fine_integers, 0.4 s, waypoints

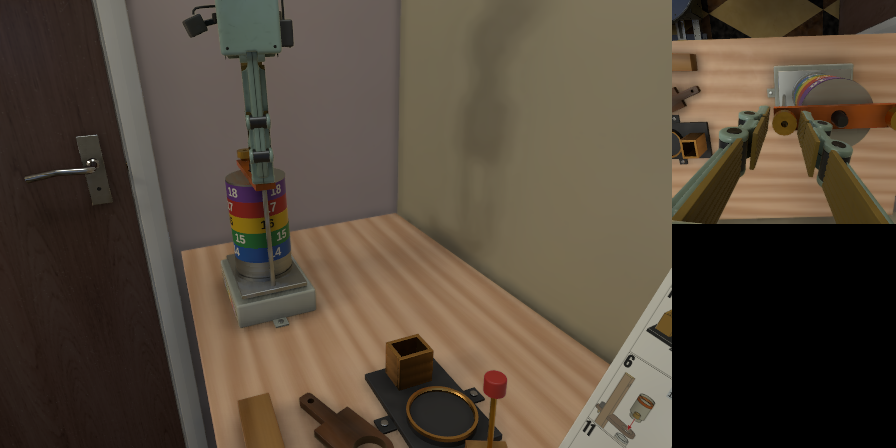R 543 678 1077, 0 0 -100, 16 99 0, 39. Camera 408 -43 1273, 31 87 -39, 94 -35 -3
54329,67809,107691,-2524,-31300,-9,3855

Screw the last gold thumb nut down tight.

54346,67813,107716,7836,-30413,2,3861
